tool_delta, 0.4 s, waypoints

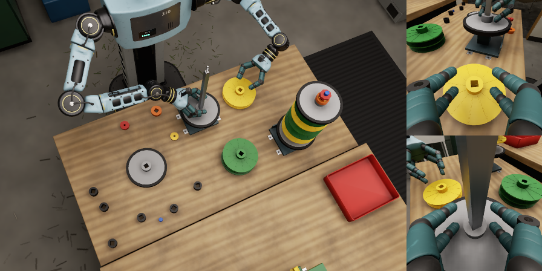R 112 1464 703, 86 51 -2, -2 0 -100, 50, tips 19 -34 131, 19 33 131, -19 33 131, -19 -34 131. L 310 1498 843, -61 50 -62, -71 -1 70, 53, tips 19 35 131, 19 -35 131, -19 -35 131, -19 35 131. Base. Camera 1589, 8 93 36, 100 -8 0

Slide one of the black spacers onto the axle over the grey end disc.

R490518442496500502496t500502500i500499500m500498500r500501500 L500500500t500500500i500500501m500500501r500500501 B500500500
